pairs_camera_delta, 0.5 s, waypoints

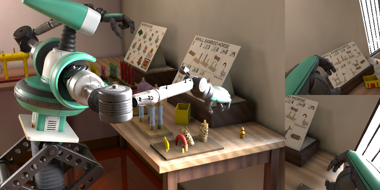R 273 52 1566, 7 71 70, 88 -37 28, 27, tips 15 26 124, 23 68 126, 6 68 125, -10 40 66, -21 39 60. L -77 -292 1991, 48 87 -9, -87 49 1, 39, tips 15 -20 124, 24 -74 125, 6 -74 125, -10 -41 66, -21 -39 60. Base. Camera 635, -3 -96 -28

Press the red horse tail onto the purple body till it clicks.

R: position x=+0 y=+0 z=+0 grip=+1 thumb thumb_x=+0 thumb_y=+0 thumb_z=+0 index index_x=+0 index_y=+0 index_z=+0 middle middle_x=+0 middle_y=+0 middle_z=+0 ring ring_x=+0 ring_y=+0 ring_z=+0 little little_x=+0 little_y=+0 little_z=+0 | L: position x=+0 y=+0 z=+0 grip=-1 thumb thumb_x=+0 thumb_y=+0 thumb_z=+0 index index_x=+0 index_y=+0 index_z=+0 middle middle_x=+0 middle_y=+1 middle_z=+0 ring ring_x=+0 ring_y=+0 ring_z=+0 little little_x=+0 little_y=+0 little_z=+0 | base forward=-40 left=+1 turn_left=+0.0
